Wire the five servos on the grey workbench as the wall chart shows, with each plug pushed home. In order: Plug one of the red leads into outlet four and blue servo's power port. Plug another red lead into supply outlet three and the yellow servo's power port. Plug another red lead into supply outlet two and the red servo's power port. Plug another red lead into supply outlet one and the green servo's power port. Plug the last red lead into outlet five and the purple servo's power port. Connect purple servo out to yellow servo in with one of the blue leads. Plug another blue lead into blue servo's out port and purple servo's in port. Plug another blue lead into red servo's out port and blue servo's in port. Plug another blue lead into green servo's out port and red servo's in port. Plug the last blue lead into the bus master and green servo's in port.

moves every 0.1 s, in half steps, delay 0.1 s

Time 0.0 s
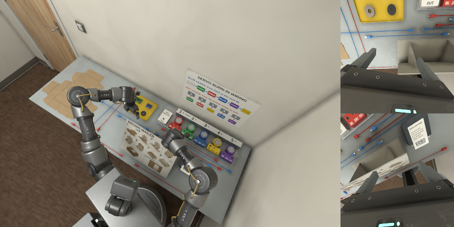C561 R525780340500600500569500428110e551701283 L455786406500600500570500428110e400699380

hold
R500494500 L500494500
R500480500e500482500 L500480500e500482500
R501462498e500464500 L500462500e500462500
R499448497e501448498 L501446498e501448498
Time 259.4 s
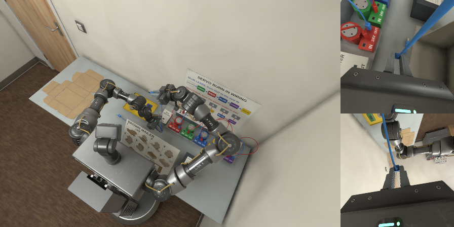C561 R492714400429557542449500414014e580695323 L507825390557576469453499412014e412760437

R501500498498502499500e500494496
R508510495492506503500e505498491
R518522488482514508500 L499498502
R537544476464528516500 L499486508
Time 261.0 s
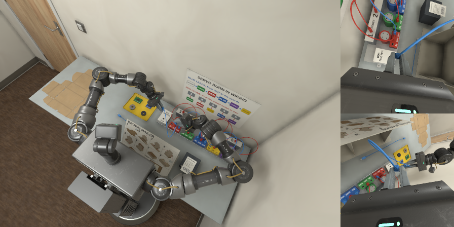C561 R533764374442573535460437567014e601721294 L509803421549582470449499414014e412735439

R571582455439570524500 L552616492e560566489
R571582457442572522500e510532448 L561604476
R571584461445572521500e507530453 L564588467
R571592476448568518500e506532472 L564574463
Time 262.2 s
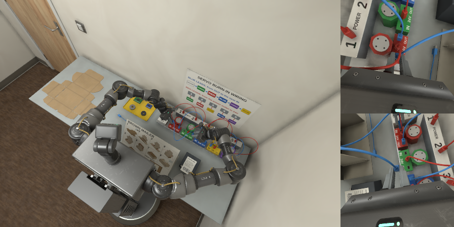C561 R567819383450582528551501586014e601744303 L528832413550582471450500414014e434755431

R511580543
R505554521
R501530509
R499512502501500498500
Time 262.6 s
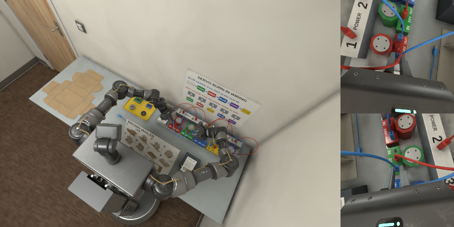C561 R568831389450582529551501586014e598751310 L528831413550582471450500414014e434755431

hold
hold
hold
hold
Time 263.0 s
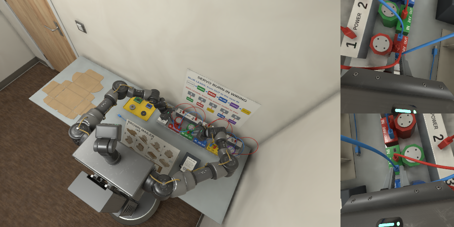C561 R568832389451582529551500586014e598751310 L528831413550582471450500414014e434755431

hold
hold
hold
hold
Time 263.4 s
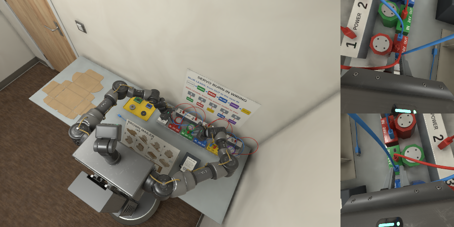C561 R568832389451582529551500586014e598751310 L528831413550582471450500414014e434755431

hold
hold
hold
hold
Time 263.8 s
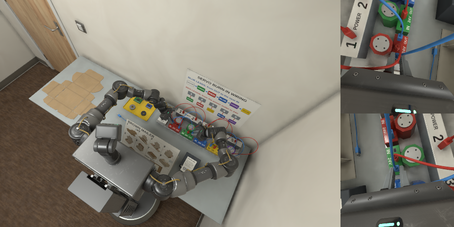C561 R568832389451582529551500586014e598751310 L528831413550582471450500414014e434755431

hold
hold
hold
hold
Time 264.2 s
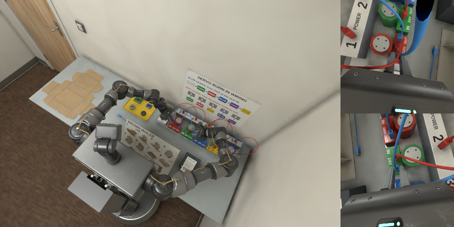C561 R568832389451582529551500586014e598751310 L528831413550582471450500414014e434755431

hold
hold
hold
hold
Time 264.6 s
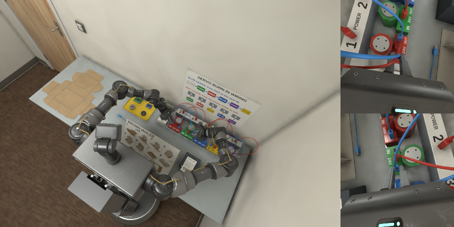C561 R568832389451582529551500586014e598751310 L528831413550582471450500414014e434755431

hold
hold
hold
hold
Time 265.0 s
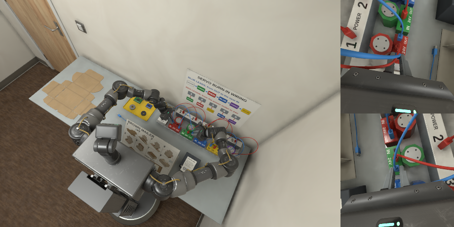C561 R568832389451582529551500586014e598751310 L528831413550582471450500414014e434755431

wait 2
R500502500502500501500 L500504500502500501500
R500504500503502503500 L497506501502502501500
R500506500 L497508501
R500506500 L497506501
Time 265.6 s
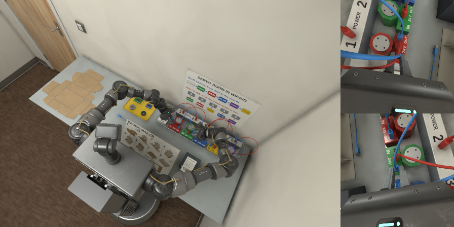C561 R568832389450581530551500586014e598752309 L528832413549582471449500414014e435755431

R500508500 L499508502
R498510499 L499510502
R498512499 L500512500
R500512500 L501512498
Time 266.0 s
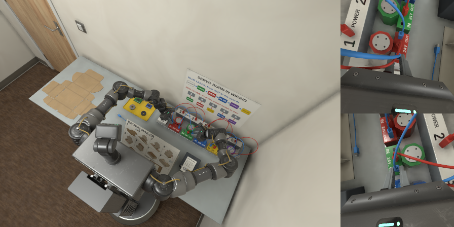C561 R568834389450581530551500586014e598753310 L528834413549582471449500414014e435756431

R500512500 L500512500
R500514500 L500516500
R502518501 L500518500
R502520501 L500518500
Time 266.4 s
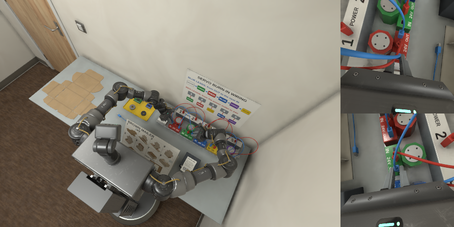C561 R568836389449581531551500586014e598754310 L528836413550582471449501414014e435757430

R502518501 L500520500
R502522501 L500524500
R502526501 L500528500
R502528501 L500530500
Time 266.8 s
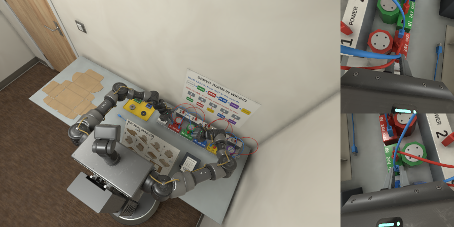C561 R568837389449580531551499586014e597755310 L528837413550581471449501414014e435759430

R502522501
hold
R502516501 L501520498
R502512501 L501514498
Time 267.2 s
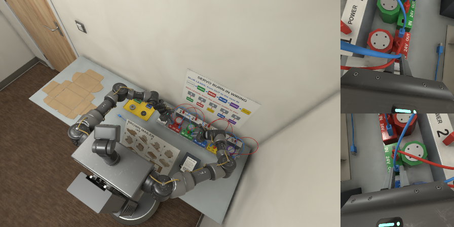C561 R568837389449580531551499586014e597756310 L528837413551581471449501414014e434759430

R502508501 L501510498
R502504501 L501506498
R502500501 L500502500
R502496501 L500498500
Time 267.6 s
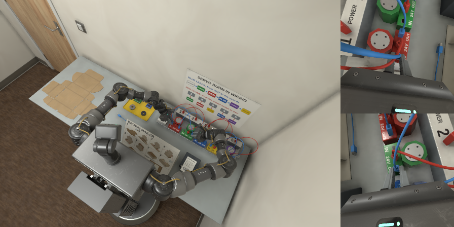C561 R568837389449581530551500586014e597755310 L528837413550582471449501414014e435758430

R502494501 L500496500
hold
hold
hold
hold
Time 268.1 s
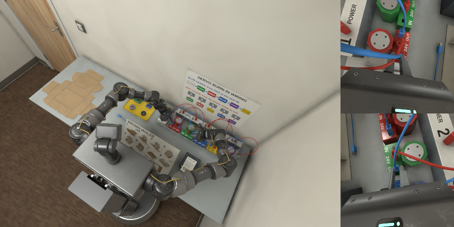C561 R568837389450581530551500586014e597755310 L528837413549582471449500414014e435758430

R498498499500500500500 L498498499
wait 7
R498498499500500500510 L498498499500500500510
R498498499500500500507 L498498499500500500507
hold
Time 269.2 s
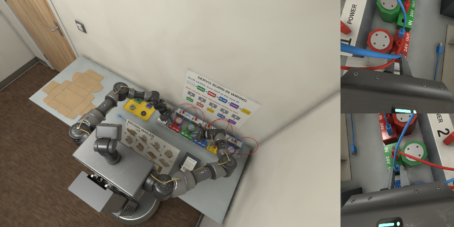C561 R568837389450581530551500586024e597755311 L528837413549582471449500414022e435758430

L498500499
R503498499 L499500502
R505488498 L497492503
R508470497 L488476508
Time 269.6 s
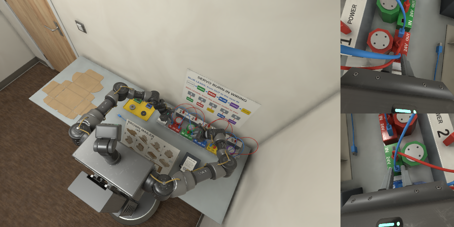C561 R568836389450581530551500586021e597754310 L527836413549582471449500414021e435758430

R507442492502500501500 L473452515
R508416484 L454432525
R508386475 L436412537
R507370466 L422402545
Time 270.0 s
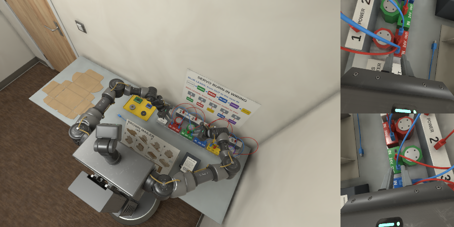C561 R570821387450581531551500586021e600747305 L520825418549582471449501414021e426750435

R503360458 L413396548503504499500e407426528
R501356453 L408398544506514496500e404426525
R498354454 L406406526513534490500e406430515
R497352458e501424460 L412420506520554482500e411442508
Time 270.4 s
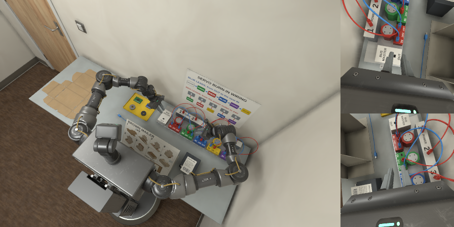C561 R571791377450581531552499586021e603734294 L501804426549582470438508422021e407737440

R497354469 L427444483528572472500e423458504
R498364478e491422486 L448468463533582466500
R499396487e489436496 L470498443536586462500
R500430496e489448500 L489514435537586461500
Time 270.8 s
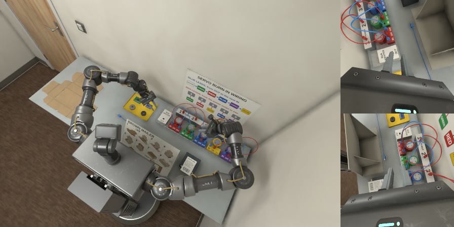C561 R570769374450581531552499586021e602720290 L492798419549579463415534460021e396731440

R501468498e494478504 L497526430535586460500
R502488501e497490503 L500526429534584457500
Re499500502 L498526428533582453500
L500524429534580451500
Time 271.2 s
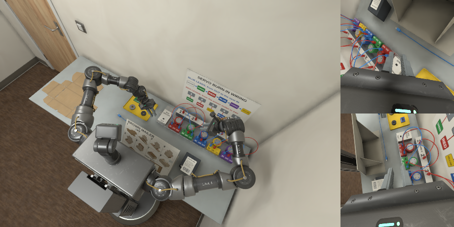C561 R571765373449581530551500586021e601717290 L492803406547575454423561519021e397734440

L505526433535580449500
L511528440534580447500
L518532447533582442500
L524534454534580440500
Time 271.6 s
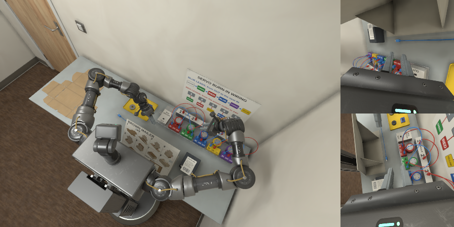C561 R571765373449581530551500586021e601717290 L494808394546570445470570565021e402738440

L532536457533580438500e551524496
L534536462533576438500e556518494
L541536471532574435500
L550540476531572432500
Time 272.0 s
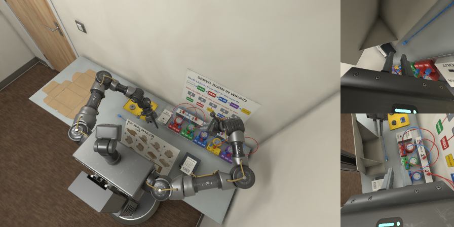C561 R571765373449581530551500586021e601717290 L500815387543565437535552578021e412742439

L555556481529570432500
L555566481528564434500
L550582481524554443500
L540590481518542453500
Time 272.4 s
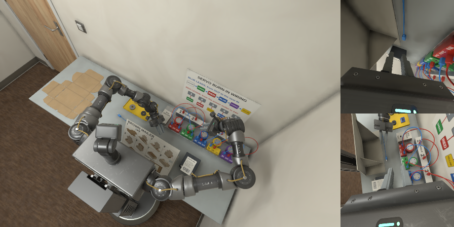C561 R571765373449581530551500586021e601717290 L511827383541559430580514558021e426751435

L527576485512526470500
L513550490506512485500
L503522497
L500508500
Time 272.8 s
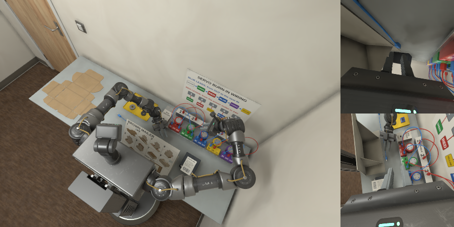C561 R571765373449581530551500586021e601717290 L514839381540557428588500548021e433759431

hold
hold
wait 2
L503504493500500500516
L508508484
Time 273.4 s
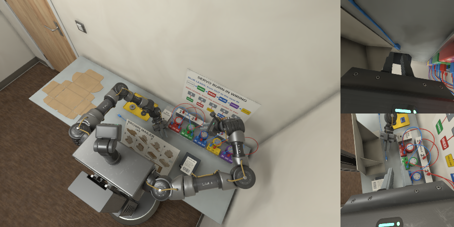C561 R571765373449581530551500586021e601717290 L514839381540557428587500549021e433759431

L517520468500502500500
L526528456502504501500
L528536451502506501500
L526532456
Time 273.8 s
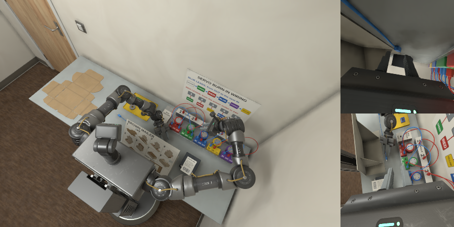C561 R571765373449581530551500586021e601717290 L519843373538558428588500547037e439763427

L516526470
L507516483
hold
hold
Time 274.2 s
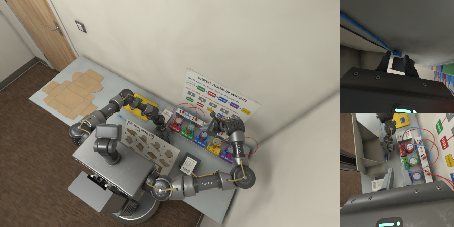C561 R571765373449581530551500586021e601717290 L521847369538558428589500546037e442766424

L500500500
hold
hold
R498500499500500500513 L500500500500500500463
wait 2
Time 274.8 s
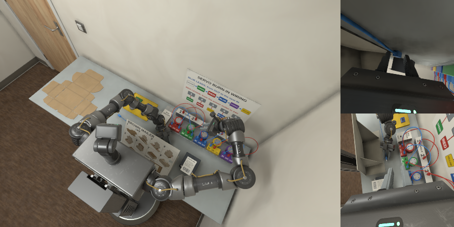C561 R570765373449581530551500586026e601717290 L521847369538558428589500546031e442766424

hold
hold
hold
L500492500
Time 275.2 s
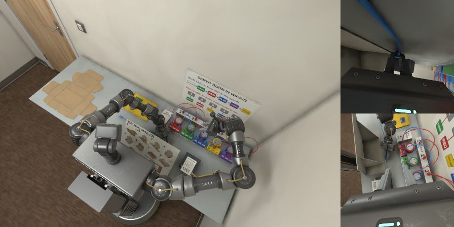C561 R570765373449581530551500586034e601717290 L521847369538558428589500546014e442766424

L500478500
R500498500 L503448499500496500500
L507412498500494500500
L511382498500490500500e480420529
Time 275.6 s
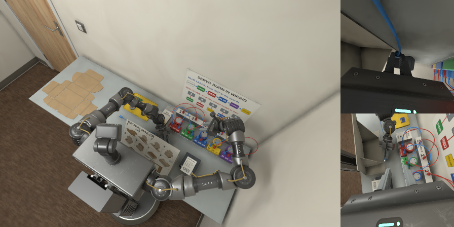C561 R571765373449581530551500586034e601717290 L522839369539558429588500548014e440761427

L514362497500486500500
L519356495502484501500
L526354495502480501500
L533358491500480500500
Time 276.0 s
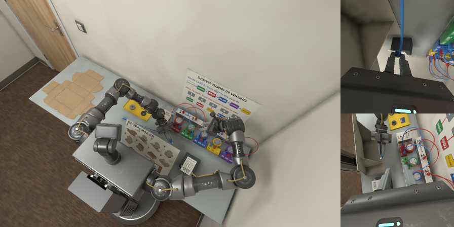C561 R570765373449581530551500586034e601717290 L525812368546559434582500557014e437743431

L540360490500478500500
L548358487500476500500e511408489
L556358483500476500500
L561362481498476499500
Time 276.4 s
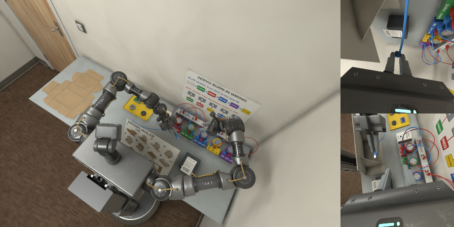C561 R570765373449581530551500586034e601717290 L534785367556559442572500569014e438727430

L566368479498476499500
L573374479499476497500
L580376477499476497500
L573386479499478497500
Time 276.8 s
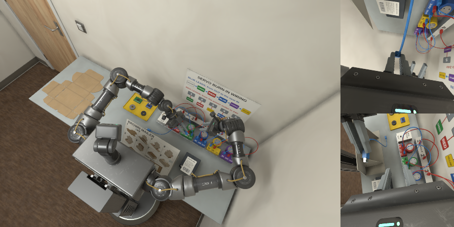C561 R570765373449581530551500586034e601717290 L548760363565558451560500580014e445712422

L557396486499480497500
L518416503501484498500
L464442527e453456510
R490508503 L415466548500494500500e413472541
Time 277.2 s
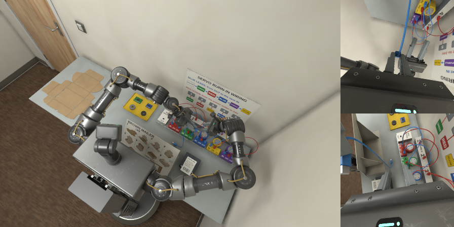C561 R571765373449581530551500586034e601717290 L553743362570558458552500586014e446701417

R480524503 L386480561498498499500e390486556
R461552502 L395482556
R442584499499500497500 L419476542
R426610497 L455468521
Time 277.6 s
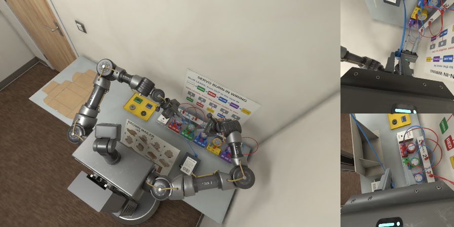C561 R562777374450582530551500586034e602722290 L532738373571557458550500586014e427699426

R420624497 L483460506
R415628497 L496452500
R413626498500500500500e501564530 L500444500
R410626499e493562540 L497432501
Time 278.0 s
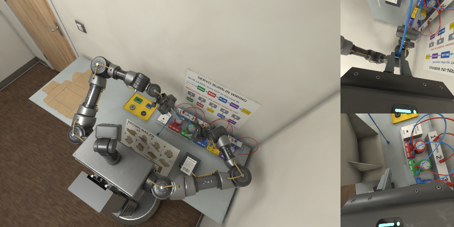C561 R546801373450582529551500586034e603735294 L532729373571557458551500586014e423695425

R413622498 L498420499
R428604498 L500422500
R448578497 L501442498
R470546499 L501464498
